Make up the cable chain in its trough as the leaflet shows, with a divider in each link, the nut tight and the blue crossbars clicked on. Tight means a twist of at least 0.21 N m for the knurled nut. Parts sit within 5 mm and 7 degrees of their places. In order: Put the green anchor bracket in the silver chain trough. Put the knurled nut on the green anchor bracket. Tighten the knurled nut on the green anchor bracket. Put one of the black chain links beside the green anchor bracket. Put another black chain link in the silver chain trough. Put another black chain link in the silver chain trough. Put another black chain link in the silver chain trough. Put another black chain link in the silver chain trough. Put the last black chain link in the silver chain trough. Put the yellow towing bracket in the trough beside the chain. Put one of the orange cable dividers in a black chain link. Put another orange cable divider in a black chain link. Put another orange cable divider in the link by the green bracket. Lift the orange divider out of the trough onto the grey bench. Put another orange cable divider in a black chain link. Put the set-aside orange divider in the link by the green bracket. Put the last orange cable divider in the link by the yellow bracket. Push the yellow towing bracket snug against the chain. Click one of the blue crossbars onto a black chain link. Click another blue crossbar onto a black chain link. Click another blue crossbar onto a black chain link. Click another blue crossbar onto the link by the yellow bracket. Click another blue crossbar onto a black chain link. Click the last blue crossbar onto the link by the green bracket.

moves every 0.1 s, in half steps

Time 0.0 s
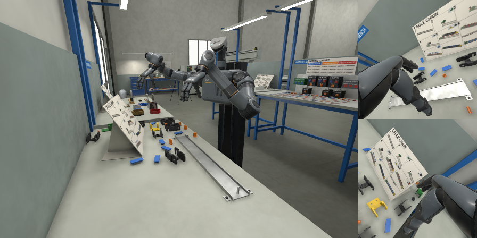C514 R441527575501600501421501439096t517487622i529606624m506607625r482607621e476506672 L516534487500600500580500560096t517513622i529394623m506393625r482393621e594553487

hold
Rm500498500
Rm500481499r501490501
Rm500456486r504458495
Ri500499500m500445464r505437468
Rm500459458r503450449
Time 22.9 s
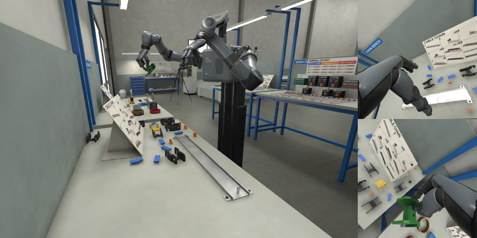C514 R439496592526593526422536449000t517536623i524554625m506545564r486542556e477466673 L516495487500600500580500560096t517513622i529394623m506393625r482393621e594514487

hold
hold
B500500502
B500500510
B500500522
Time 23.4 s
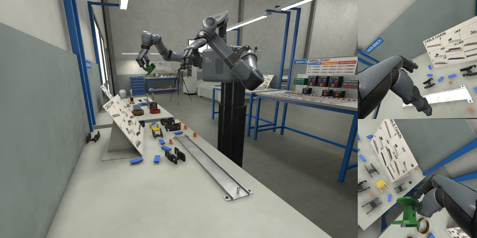C514 R439496590525593526423536447000t517536623i524554625m506545564r486542556e476466672 L518495486500600500579500562096t517513622i529394623m506393625r482393621e595514487

R502500496 B500500535
L504500495 B500500546
R504498495 B500500556
B500500563
R502498499 L503500501 B500500568
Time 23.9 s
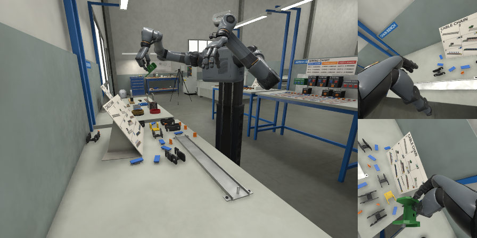C514 R446496559520593531435536433000t517536623i524554625m506545564r486542556e466466650 L544495473500600500565500576096t517513622i529394623m506393625r482393621e617514490

R502498499 B500500573
L503498501 B500500576
B500500577
L503500501 B500500576
B500500573
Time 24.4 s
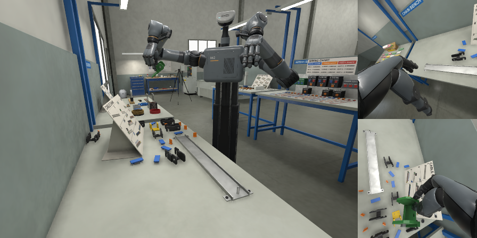C514 R466496519510593536457536417000t517536623i524554625m506545564r486542556e459466613 L584495466500600500540500592096t517513622i529394623m506393625r482393621e649514503

B500500567
B500500560
L497498502 B500500551
R497500502 B500500542
R497500502 B500500531
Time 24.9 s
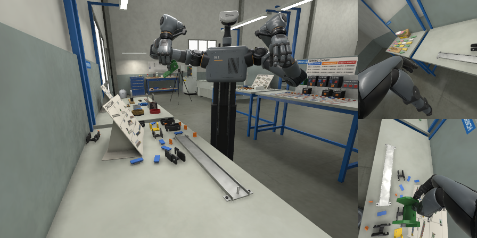C514 R484496498503593537473536411000t517536623i524554625m506545564r486542556e461466584 L611495467500600500522500598096t517513622i529394623m506393625r482393621e670514519

B500500519
L496500501
R495500503 B504500500
R495500503 B512500499
L498500497 B521500499
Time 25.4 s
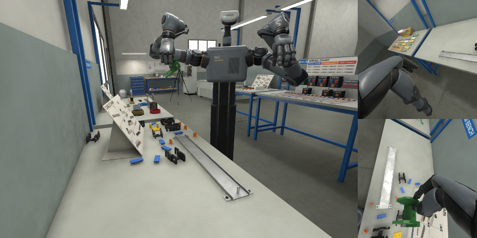C514 R487495493502593536476536410000t517536623i524554625m506545564r486542556e461466578 L615494466500600499519501598096t517513622i529394623m506393625r482393621e673514519

B528500500
B536500500
B543500501
B549500500
B554500500
